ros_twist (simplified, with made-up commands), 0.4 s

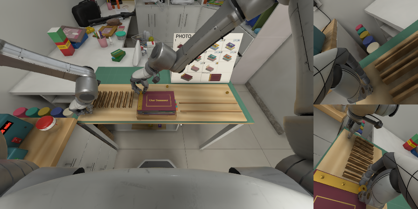R 510 85 112, -1 -1 -100, 24 97 -1, 8, tips 16 37 134, 26 64 135, 6 59 134, -11 44 66. L 431 386 24, 0 0 -100, 0 -100 0, 0, tips 17 -42 133, 18 -61 134, 7 -47 79, -11 -44 69. Base. Head 0 55. Camera 127 -1 537, 57 0 -82, 0 -100 0

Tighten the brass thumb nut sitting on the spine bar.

right_twist: {linear: {x: 0.002, y: 0.003, z: 0.002}, angular: {x: 0.02, y: -0.01, z: -2.22}}
right_gripper: {position: 0.000}
right_thumb: {thumb_x: 0.000, thumb_y: 0.000, thumb_z: 0.000}
right_index: {index_x: 0.000, index_y: 0.000, index_z: 0.000}
right_middle: {middle_x: 0.001, middle_y: 0.003, middle_z: 0.002}
right_ring: {ring_x: 0.000, ring_y: 0.003, ring_z: -0.011}
left_twist: {linear: {x: -0.002, y: 0.000, z: -0.002}, angular: {x: 0.00, y: 0.00, z: 0.00}}
left_gripper: {position: 0.003}
left_thumb: {thumb_x: 0.000, thumb_y: 0.000, thumb_z: 0.000}
left_index: {index_x: 0.000, index_y: 0.000, index_z: 0.000}
left_middle: {middle_x: 0.000, middle_y: 0.000, middle_z: 0.000}
left_ring: {ring_x: 0.000, ring_y: 0.000, ring_z: 0.000}
cmd_vel: {linear: {x: 0.000, y: 0.000}, angular: {z: 0.000}}
head: {pan: 0.00, tilt: 0.00}
